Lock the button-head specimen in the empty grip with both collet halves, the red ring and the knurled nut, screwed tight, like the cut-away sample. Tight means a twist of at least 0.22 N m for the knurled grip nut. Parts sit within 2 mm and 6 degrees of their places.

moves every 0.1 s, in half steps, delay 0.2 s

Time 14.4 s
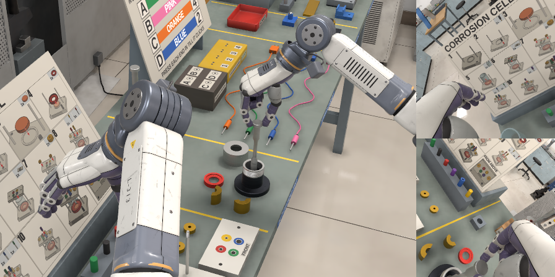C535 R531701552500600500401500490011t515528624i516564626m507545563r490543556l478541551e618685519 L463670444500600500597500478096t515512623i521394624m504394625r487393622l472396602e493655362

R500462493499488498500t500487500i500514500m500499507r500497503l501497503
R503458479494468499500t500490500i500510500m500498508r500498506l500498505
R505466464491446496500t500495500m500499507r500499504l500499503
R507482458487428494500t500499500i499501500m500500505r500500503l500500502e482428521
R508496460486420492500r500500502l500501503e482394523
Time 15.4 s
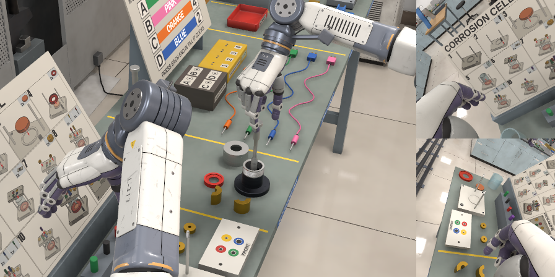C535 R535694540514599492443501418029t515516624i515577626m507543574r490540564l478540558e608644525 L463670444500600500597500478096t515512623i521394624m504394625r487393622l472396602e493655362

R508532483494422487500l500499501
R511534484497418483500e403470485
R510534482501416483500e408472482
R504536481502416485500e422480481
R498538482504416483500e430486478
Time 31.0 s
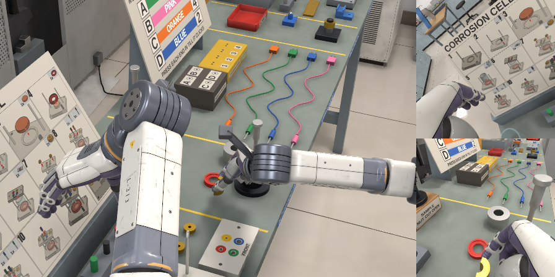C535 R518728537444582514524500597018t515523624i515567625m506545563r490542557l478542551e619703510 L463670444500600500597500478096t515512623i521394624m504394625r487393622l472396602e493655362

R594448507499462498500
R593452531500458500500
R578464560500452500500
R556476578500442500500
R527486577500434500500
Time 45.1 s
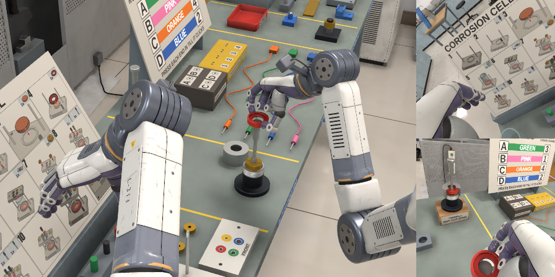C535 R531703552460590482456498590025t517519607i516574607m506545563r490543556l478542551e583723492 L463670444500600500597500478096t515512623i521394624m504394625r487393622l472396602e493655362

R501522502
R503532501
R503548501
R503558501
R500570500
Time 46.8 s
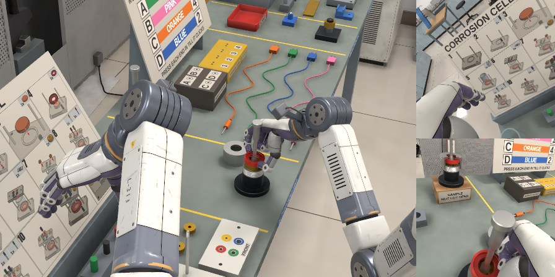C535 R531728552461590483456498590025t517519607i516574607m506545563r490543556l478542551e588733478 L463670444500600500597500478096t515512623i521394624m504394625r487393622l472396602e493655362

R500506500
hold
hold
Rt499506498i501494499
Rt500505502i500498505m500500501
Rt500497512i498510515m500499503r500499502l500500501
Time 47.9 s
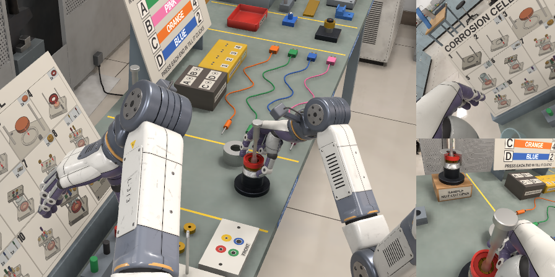C535 R530729552461590481456499590058t514500625i513603624m506544569r490541561l479540554e588733478 L463670444500600500597500478096t515512623i521394624m504394625r487393622l472396602e493655362

Rt501497499r500500502l500500502
Ri500501500
R504488502t500512501i500489502
R511466507500498500500t500512501i500488502
R514448526500488500500t500508501i500488501
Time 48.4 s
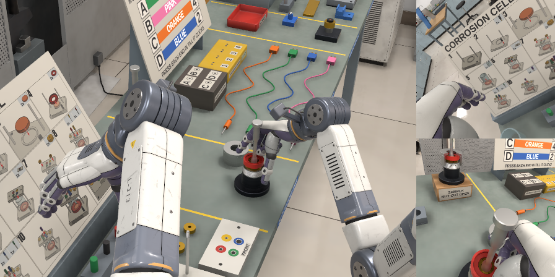C535 R531728552461590481456500590068t515491624i515603625m506544574r490540566l478539559e588732478 L463670444500600500597500478096t515512623i521394624m504394625r487393622l472396602e493655362

R512444549498470501500t500505500
R497460570496456505500t500504501i500505499r500500499
R476488581496450505500t500503500i500504499
R459520580496454505500t500502500i500499499
R455544575497460502500t500506500i500491500m500500499r500500499l501500499
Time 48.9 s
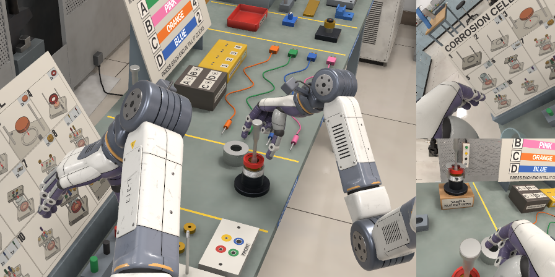C535 R531718564466589469433500575052t515503625i515596626m506544574r490540566l478539559e588719497 L463670444500600500597500478096t515512623i521394624m504394625r487393622l472396602e493655362

R462558559497470502500t499500499i499500499m500500501r500500501l500500501
R475556539499480503500t500501500i500499500m500499500
R485546521501490502500t500497500i500502500m500500501r500500501l500500501
Rt500498500
R498508501
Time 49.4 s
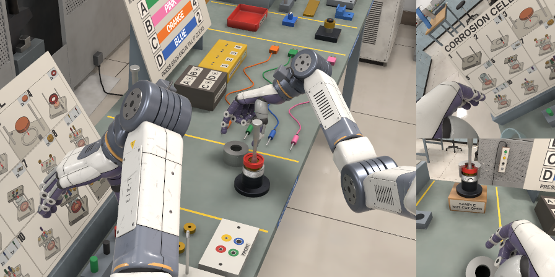C535 R524729577473587459417501556048t515505624i515591626m506543574r490540566l478539560e583704510 L463670444500600500597500478096t515512623i521394624m504394625r487393622l472396602e493655362

hold
hold
R498516501
R498530501
R498534501
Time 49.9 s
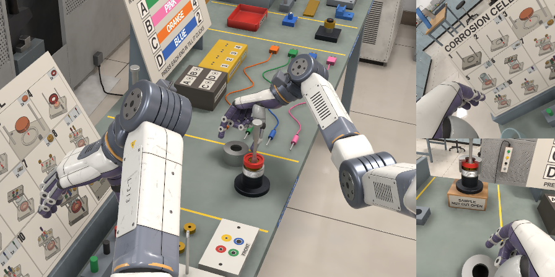C535 R523732578473587460417500556050t515503624i515591626m506544575r490540566l478539560e583705510 L463670444500600500597500478096t515512623i521394624m504394625r487393622l472396602e493655362

R498526501
R500516500
hold
hold
hold
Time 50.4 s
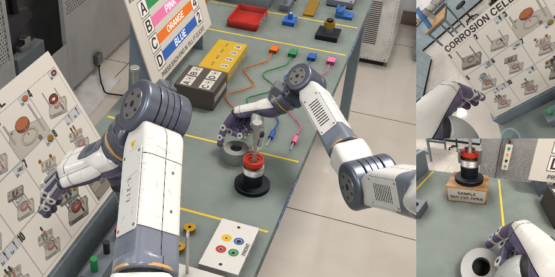C535 R523738578473587460417500556050t515503624i515591626m506544575r490540566l478539560e583705509 L463670444500600500597500478096t515512623i521394624m504394625r487393622l472396602e493655362

Rt500505500i500498499
hold
Rt500505500i500497500
Rt500505500i500494500
Rt500504500
Rt500504500
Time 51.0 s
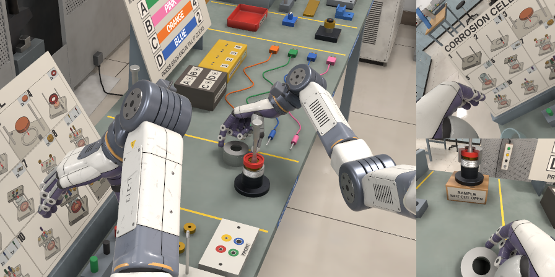C535 R523738578473587460417500556042t515508624i515587626m506544575r490540566l479539560e583705509 L463670444500600500597500478096t515512623i521394624m504394625r487393622l472396602e493655362

Rt500504500i500495500
Ri500495500
Rt500498500i500499500
Rt500507500i500492500m500500499r500500499l500500499
Rt501516498i501484498m500500497r500500497l500500497
Rt501524496i502476496l501500497
R500496500m500500497r500500497
R500488500t501524496i502475496m500500497r500500497l501501498
R500476500t502524496i502475495m500500497l501501498
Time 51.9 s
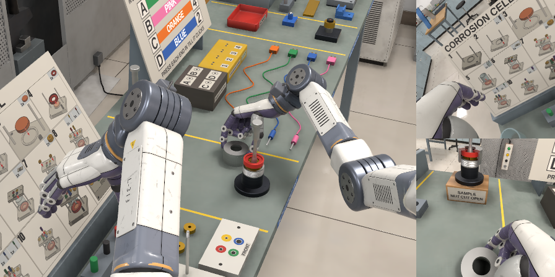C535 R523738578473587460417500556034t515513624i515581625m506544572r490540563l479539557e583705509 L463670444500600500597500478096t515512623i521394624m504394625r487393622l472396602e493655362

R500464500m500500497r500500497l500500498
R500466500m500500497r500500497l500500498
R500478500
Rm500500497r500501497l500501498
hold
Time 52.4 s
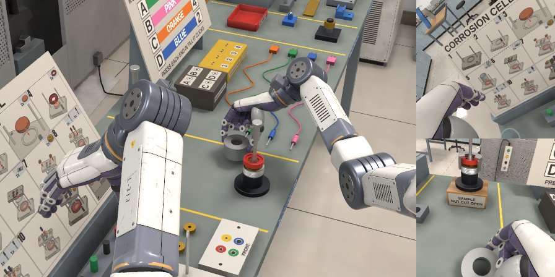C535 R523732578473588460417500556034t515513624i514580625m506544567r490540560l479540554e583705510 L463670444500600500597500478096t515512623i521394624m504394625r487393622l472396602e493655362

Rm500500497r500501498l500501498
R502494499500498500500
R500470493500490500500
R499444487500482500500m500501499r500501499l500501499
R498412478501472502500
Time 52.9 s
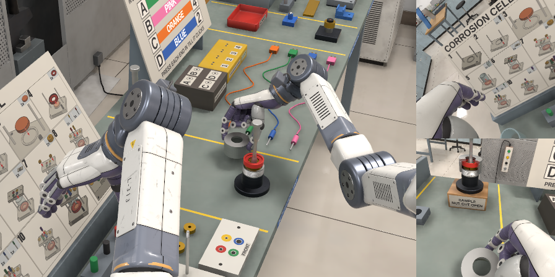C535 R523728577475587459415500553034t515513624i514580625m506544563r490541557l478541551e583704510 L463670444500600500597500478096t515512623i521394624m504394625r487393622l472396602e493655362

R498396471500464500500
R501384468500460500500r499502499
R504384465500458500500
R509388459498458501500e494434528
R515396453498458501500e512440526
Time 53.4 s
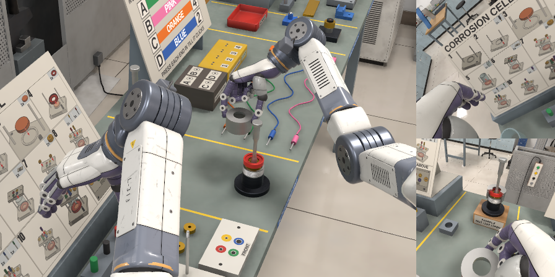C535 R523702569489588453403500523034t515513624i514580625m506545563r490543556l478542551e580691517 L463670444500600500597500478096t515512623i521394624m504394625r487393622l472396602e493655362

R526422444498454501500e530458521
R533452436500452500500e546476516
R530502443497458499500e553496509
R519540455497466499500e549508502
R508556476497480499500e538510500
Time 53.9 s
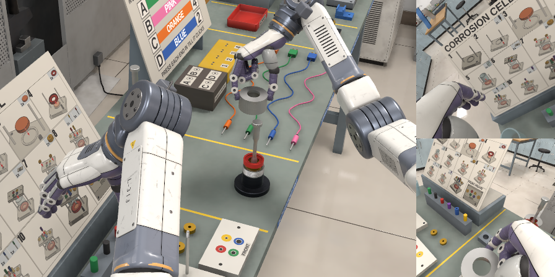C535 R530689556506588453401500488034t515513624i514580625m506545563r489543556l478542551e588682522 L463670444500600500597500478096t515512623i521394624m504394625r487393622l472396602e493655362

R501550490e528508499
R502530499498498501500e516504499
hold
Rt501524496
hold
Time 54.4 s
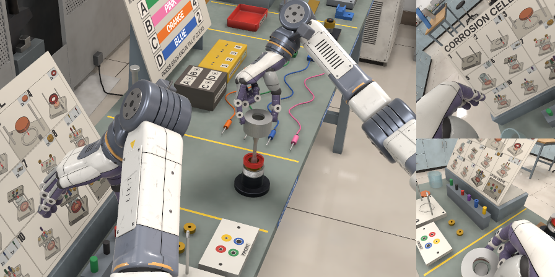C535 R531699553510587452402500479034t515513624i514580625m506545563r489543556l478542551e594684522 L463670444500600500597500478096t515512623i521394624m504394625r487393622l472396602e493655362

hold
R497502499499500498500
R496508500496500498500e500494500
R496520500e508492502
R498532501e517496501
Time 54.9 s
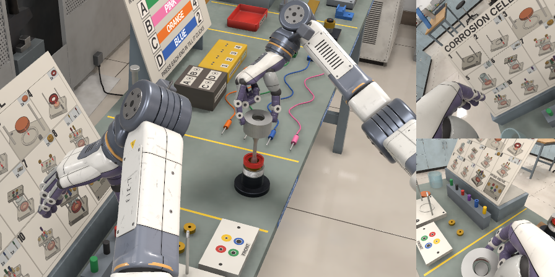C535 R531701553511587451402500479035t514513624i514580625m506545563r489543556l478542551e594683522 L463670444500600500597500478096t515512623i521394624m504394625r487393622l472396602e493655362

R502550499e521504499
R502562499e516514495
R502564499
R500556500
R500532500
